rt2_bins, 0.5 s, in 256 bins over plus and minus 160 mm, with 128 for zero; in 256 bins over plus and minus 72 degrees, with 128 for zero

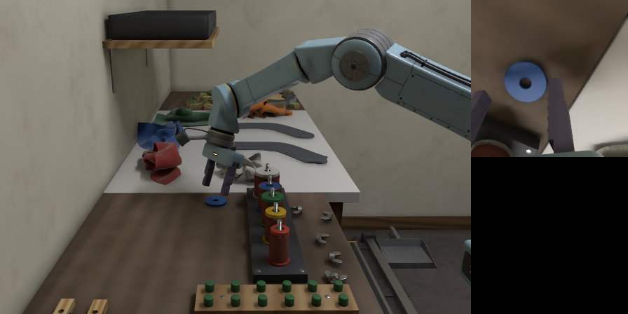R 688 -316 44, 28 21 -94, 60 -80 0, 61. Base. Camera 635 700 444, -1 -95 -32, -100 1 0

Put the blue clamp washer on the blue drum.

0 127 132 108 128 128 128 39 128 128 128
